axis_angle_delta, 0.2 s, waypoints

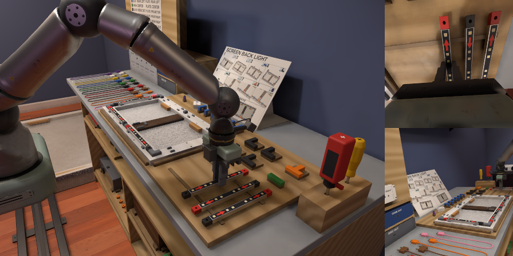R 521 -354 46, 0 0 -100, -2 -100 0, 15. Camera 133 -839 502, 47 76 -44, 85 -53 0

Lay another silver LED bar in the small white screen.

position: 1.4 2.8 2.4; rotation: 0.00 0.00 -1.00 7.0; gripper: 0.0
